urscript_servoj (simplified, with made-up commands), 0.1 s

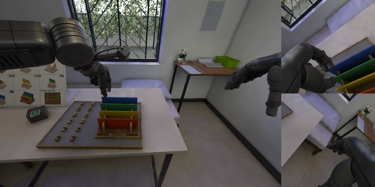R joints 151 73 -86 114 -83 100 -138, 425 -335 277, 0 0 -100, 100 0 0, 96, tips 15 -12 123, 21 106 124, 4 106 125, -13 107 122, -28 104 102. L joints 144 27 -108 96 88 -69 68, 594 70 207, 7 -3 -100, -100 4 -7, 18, tips 15 -31 124, 24 -63 125, 7 -63 125, -10 -41 64, -21 -39 58. Torso joints 123. Base. Camera 224 -14 432, 83 -12 -54, -12 -99 3
right: servoj([2.6310, 1.2746, -1.5019, 1.9869, -1.4432, 1.7469, -2.4154])
right: rq_move(0)
right: set_thumb([0.015, -0.012, 0.123])
right: set_index([0.021, 0.106, 0.124])
right: set_middle([0.004, 0.106, 0.125])
right: set_ring([-0.013, 0.107, 0.122])
right: set_little([-0.028, 0.104, 0.102])
left: servoj([2.5205, 0.4747, -1.8866, 1.6670, 1.5288, -1.2037, 1.1861])
left: rq_move(208)
left: set_thumb([0.015, -0.031, 0.124])
left: set_index([0.024, -0.063, 0.125])
left: set_middle([0.007, -0.063, 0.125])
left: set_ring([-0.010, -0.041, 0.064])
left: set_little([-0.021, -0.039, 0.058])
set_torso([0.123])
set_base([0.000, 0.000, 0.0000])

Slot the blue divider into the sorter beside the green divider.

right: servoj([2.6298, 1.2750, -1.5027, 1.9860, -1.4446, 1.7459, -2.4169])
left: servoj([2.5817, 0.5693, -1.8562, 1.7356, 1.5767, -1.2625, 1.1429])
left: set_middle([0.007, -0.064, 0.125])
left: set_ring([-0.010, -0.041, 0.066])
set_base([0.000, 0.000, -0.0001])
